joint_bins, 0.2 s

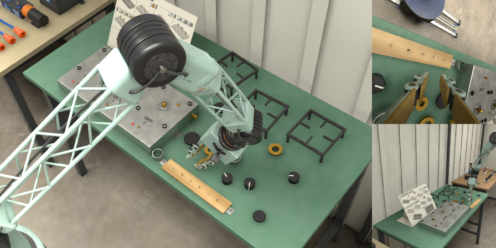R joints 23 49 104 35 52 -58, 702 -125 59, -11 54 -84, -9 83 55, 32. Torso joints 147. Camera 22 -810 1435, 43 46 -78, 67 -74 -6

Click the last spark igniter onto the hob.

131 131 125 130 136 154 47 128
